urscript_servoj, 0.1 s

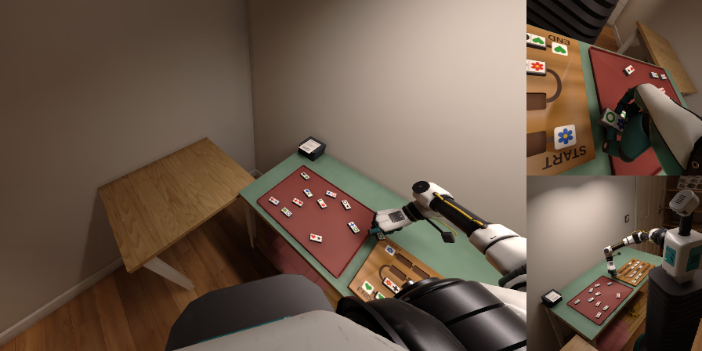R joints -16 68 76 111 -77 -108, 249 -526 64, 1 0 -100, 13 99 1, 13, tips 17 27 106, 17 66 108, 6 45 63, -10 43 56, -22 42 51. Torso joints 443. Base. Camera 67 -24 744, 65 -14 -75, -21 -98 0
servoj([-0.2728, 1.1943, 1.3291, 1.9336, -1.3413, -1.8801])
rq_move(219)
set_thumb([0.017, 0.027, 0.106])
set_index([0.017, 0.066, 0.108])
set_middle([0.006, 0.045, 0.063])
set_ring([-0.010, 0.043, 0.056])
set_little([-0.022, 0.042, 0.051])
set_torso([0.443])
set_base([0.000, 0.000, 0.0000])

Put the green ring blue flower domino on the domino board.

servoj([-0.2480, 1.1746, 1.2251, 1.8202, -1.5651, -2.2106])
rq_move(255)
set_thumb([0.017, 0.032, 0.104])
set_index([0.019, 0.059, 0.105])
set_ring([-0.010, 0.044, 0.055])
set_little([-0.021, 0.041, 0.052])
set_base([0.000, 0.000, -0.0004])
